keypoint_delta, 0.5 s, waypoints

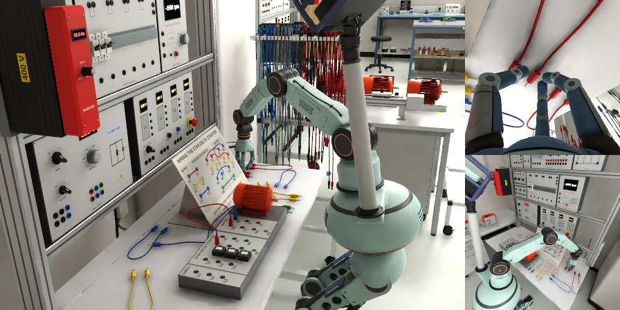R 31 852 2043, 0 100 0, 13 0 99, 19, tips 0 -34 146, 7 4 147, -9 5 146. Base. Camera 881, -1 36 93, 100 3 0

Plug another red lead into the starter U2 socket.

R500519499500500501500500501t500501501i501501500m501501501 B500500500
